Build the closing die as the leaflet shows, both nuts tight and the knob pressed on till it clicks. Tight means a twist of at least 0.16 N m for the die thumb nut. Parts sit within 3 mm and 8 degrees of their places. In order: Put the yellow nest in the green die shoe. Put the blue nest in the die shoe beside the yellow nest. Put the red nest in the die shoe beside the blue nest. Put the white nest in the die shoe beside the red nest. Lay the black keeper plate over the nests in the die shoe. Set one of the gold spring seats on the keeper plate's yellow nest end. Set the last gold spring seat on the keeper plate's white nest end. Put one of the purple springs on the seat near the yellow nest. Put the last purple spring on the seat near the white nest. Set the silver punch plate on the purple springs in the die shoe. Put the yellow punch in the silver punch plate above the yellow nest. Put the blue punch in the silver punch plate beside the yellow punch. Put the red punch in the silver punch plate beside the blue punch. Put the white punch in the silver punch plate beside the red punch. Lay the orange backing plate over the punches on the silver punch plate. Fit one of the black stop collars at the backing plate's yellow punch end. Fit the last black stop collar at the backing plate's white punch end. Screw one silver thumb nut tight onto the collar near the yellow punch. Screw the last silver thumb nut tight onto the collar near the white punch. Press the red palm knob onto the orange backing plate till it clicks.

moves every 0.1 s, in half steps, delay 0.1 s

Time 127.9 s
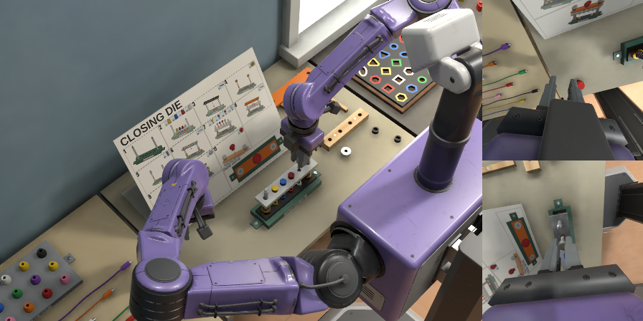C555 R525845493500600500569500427014e590751530 L463845445500600500597500524026e460757368

hold
hold
R500500500
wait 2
R500504500
R500506500
R500514500
R500520500
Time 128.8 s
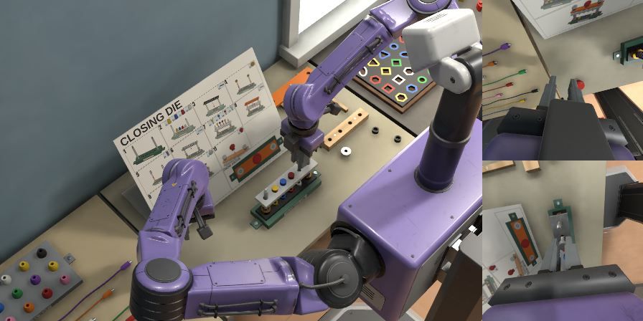C555 R525846493500600500569500428014e589752530 L463845445500600500597500524026e460757368

R500530500
R500538500
R500538500
R500534500
R500522500
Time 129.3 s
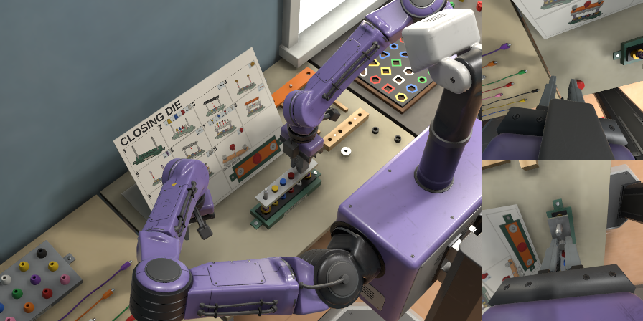C555 R525852493500600500569500428014e587755530 L463845445500600500597500524026e460757368

hold
hold
R500502500
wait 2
R500502500500500500511
hold
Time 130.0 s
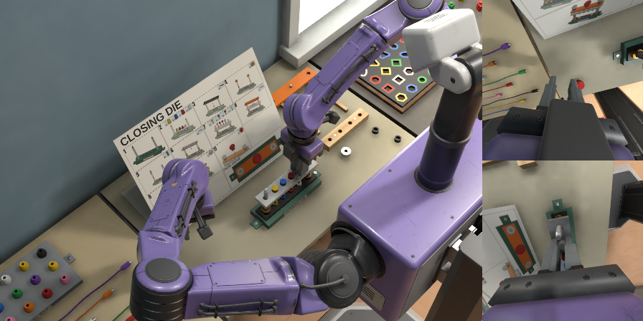C555 R525854493500600500569500427015e587755530 L463845445500600500597500524026e460757368

hold
hold
R500490500
R500476500e510492502
R500450500e516476498
R502420501e528460497
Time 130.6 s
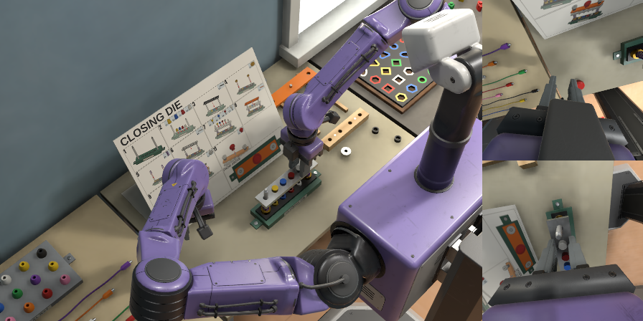C555 R525852493500600500569500428025e588754531 L463845445500600500597500524026e460757368

R503408514e538458499
R505414537e548466506
R506442570e553488514
R504476605501498498500e553512523
R502506634501498498525
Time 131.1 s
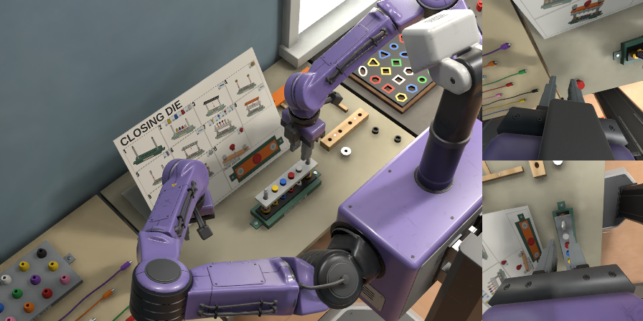C555 R525838499500600500569500428025e596749532 L463845445500600500597500524026e460757368

R501528653
R499542666
R499550672
R497554676502500501500e515560520
R497556676e504564517
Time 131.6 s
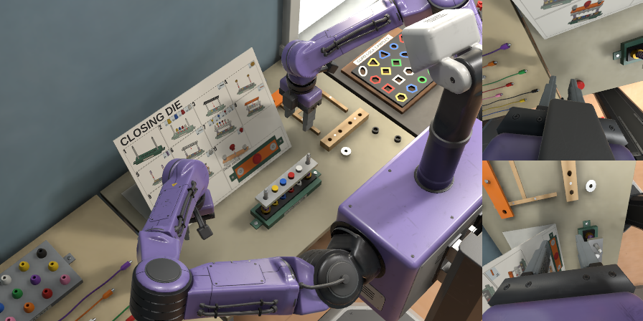C555 R525843528500600499570499428050e602758537 L463845445500600500597500524026e460757368

R497558676e493566512
R497558676e475566507
R496558669e462570501
R496558660502498501500
R497558632
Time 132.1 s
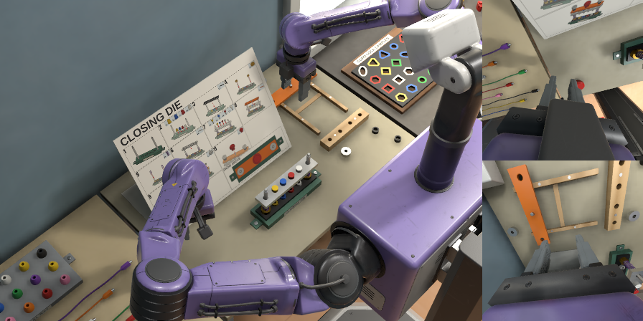C555 R524854561500600499570499428050e598771538 L463845445500600500597500524026e460757368

R498554593
R498544554
R498526525
hold
hold
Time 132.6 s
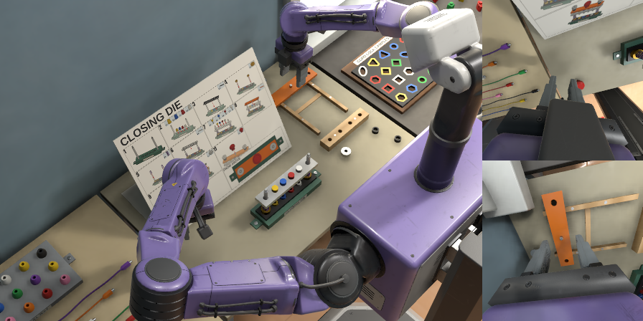C555 R524862576500600499570499429050e592778536 L463845445500600500597500524026e460757368

hold
hold
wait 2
R496514498
R495530498
R495548498
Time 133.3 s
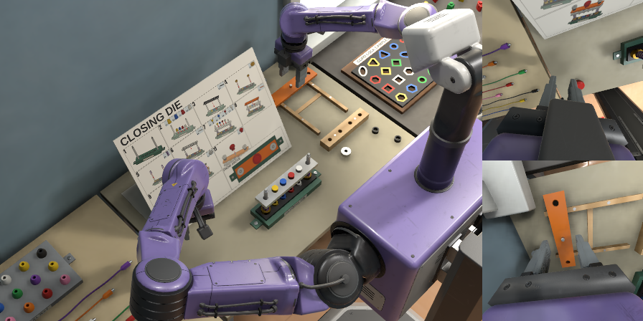C555 R523864576500600500570500429050e591779536 L463845445500600500597500524026e460757368

R496556498
R498550499
R501536498
hold
hold
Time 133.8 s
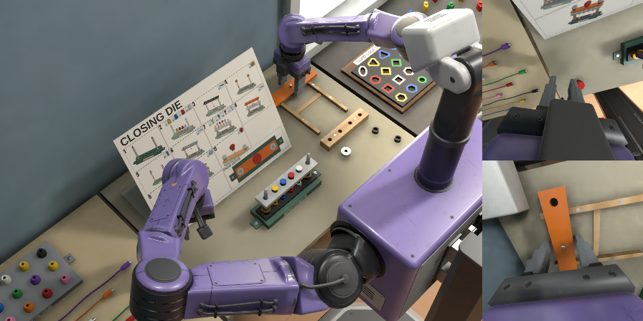C555 R523872575500600500570500429050e588784534 L463845445500600500597500524026e460757368

hold
R500500500500500500460
R500500500500500500460
R500500500500500500460
R500500500500500500490
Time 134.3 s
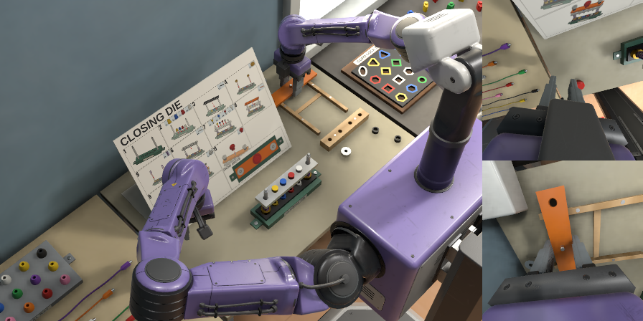C555 R523873575500600500570500429037e588784534 L463845445500600500597500524026e460757368

R500500500500500500490
R500500500500500500490
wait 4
R501484498
R502468495
R516438474e549450522
R534416447e579426528
R557406414e606412531
R571408387e619412524
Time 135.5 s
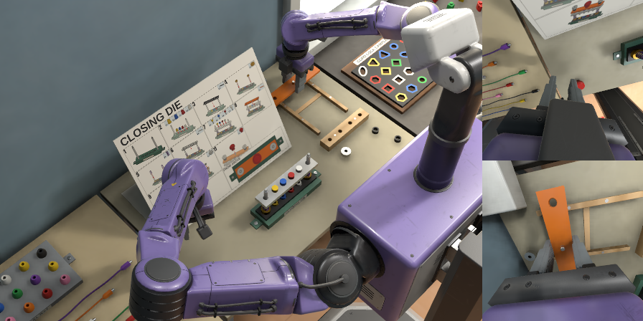C555 R526862570500600501570501429037e598775538 L463845445500600500597500524026e460757368

R574418366e614422513
R565426352e597434503
R544434340
R521442332498502499500
R495450327
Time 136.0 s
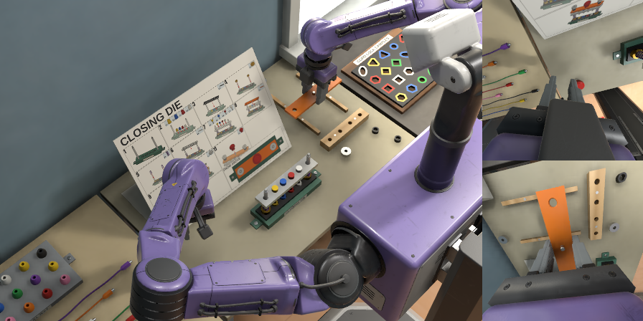C555 R537848543499600501570501429037e615762539 L463845445500600500597500524026e460757368

R475458328e456456485
R455466329e427460481
R440472332e404466475
R431474334e388466466
R427478337
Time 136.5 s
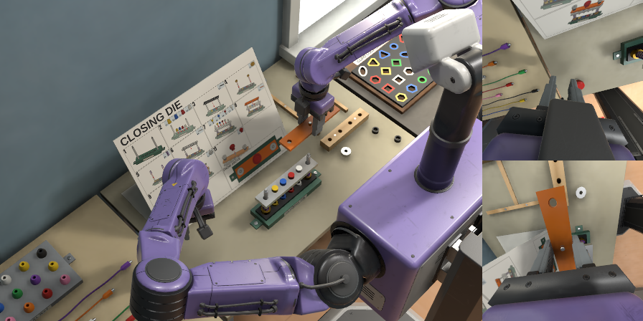C555 R529842512500600501569501428037e602754535 L463845445500600500597500524026e460757368

R430484347
R437492361
R452508396e414500458
R469520432e440510472
R485522465
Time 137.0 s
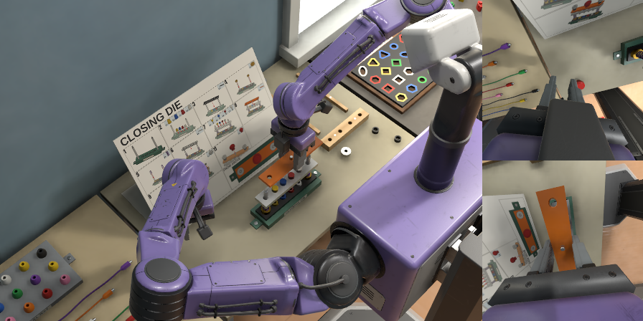C555 R518841488500600501569500428037e583750527 L463845444500600500597500524026e460757368

R493514486
hold
hold
hold
hold
hold
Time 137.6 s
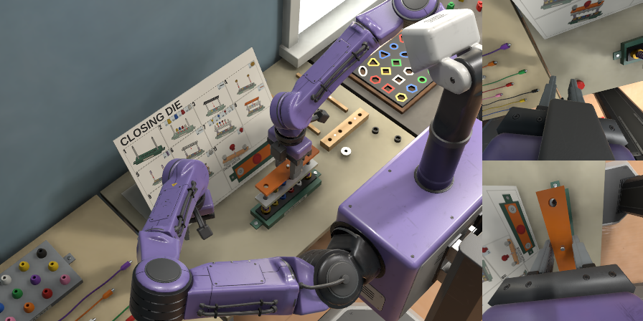C555 R517843486500600500569500428037e581751526 L463845445500600500597500524026e460757368

R500502500500502500500
R499506497
R499514497
R499520497
R500530500
R500538500
R500540500
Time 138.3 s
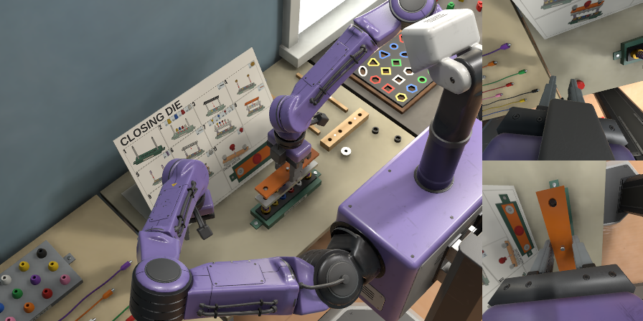C555 R517847486500600500569500427037e580753526 L463845445500600500597500524026e460757368

R500538500
R500540500
hold
hold
hold
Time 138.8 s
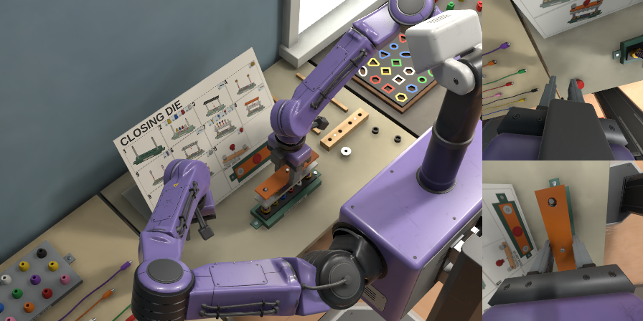C555 R517849486499600501569501428038e579754525 L464845444500600500597500524026e460757368

hold
R501516503e498514504
R502502501
R502490501
R500478500
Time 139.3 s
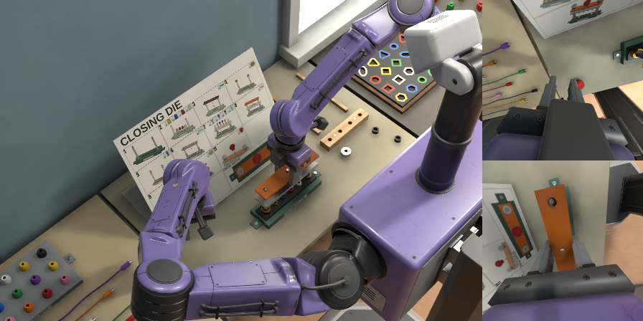C555 R517849486499600500569501428037e579754526 L463845444500600500597500524026e460757368

R499476502
hold
hold
R500496500
hold
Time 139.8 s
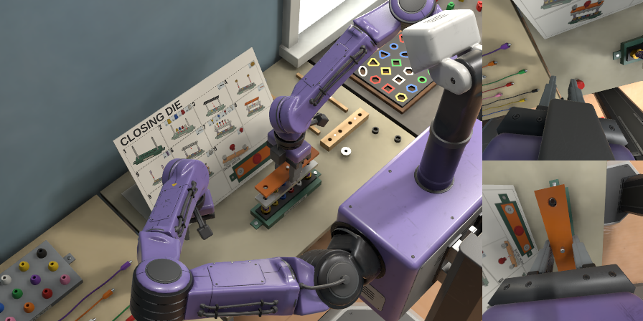C555 R517846486500600500569500427037e580752526 L463845445500600500597500524026e460757368

hold
hold
hold
R500500500
R499506502
R500514500
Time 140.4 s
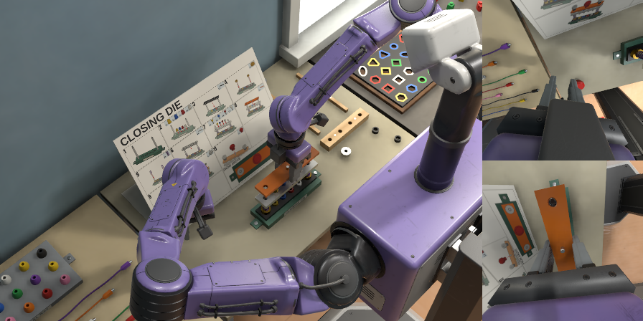C555 R517846486500600500569500427037e580752526 L463845445500600500597500524026e460757368

R500524500
R500532500
R500534500e490524502
R500528500
R500528500
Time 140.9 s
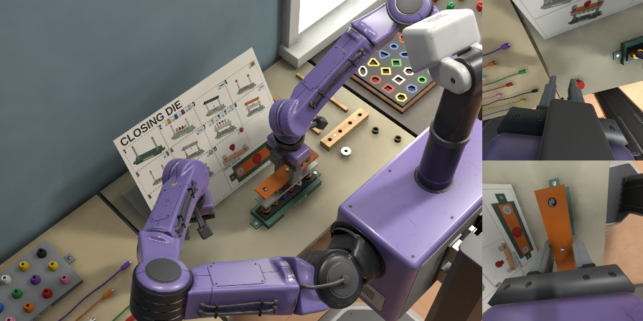C555 R517849486499600501569501427037e579754526 L463845445500600500597500524026e460757368

hold
hold
hold
R500516500
R500502500
R500490500
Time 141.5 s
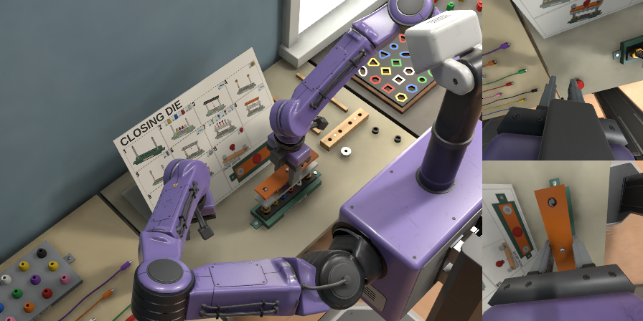C555 R517849486499600501569501427037e579754526 L464845444500600500597500524026e460757368

R500478500
R500476500
R501478498500500500500
hold
hold
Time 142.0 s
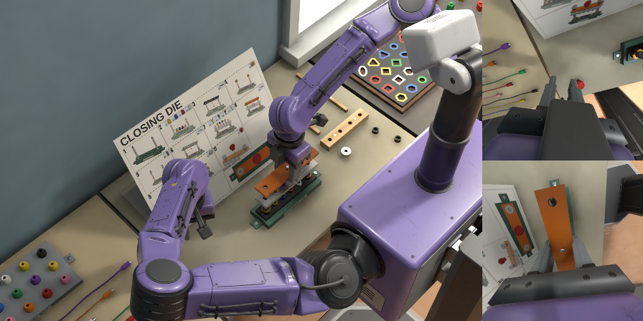C555 R517846486500600500569500428037e580752525 L463845445500600500597500524026e460757368

hold
hold
hold
R502500501
R504500502
R503506503
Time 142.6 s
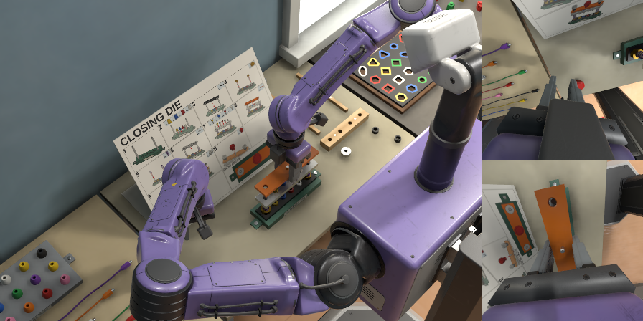C555 R517846486500600500569500428037e580752525 L463845445500600500597500524026e460757368

R502514501
R502526501
R500534500e491526505
R500534500e491526505
R500528500e492520503
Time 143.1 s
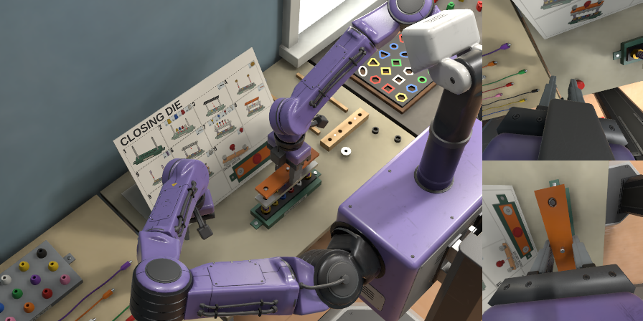C555 R517849486500600500569500428037e579755526 L463845445500600500597500524026e460757368

R502518501
hold
hold
hold
R500500500
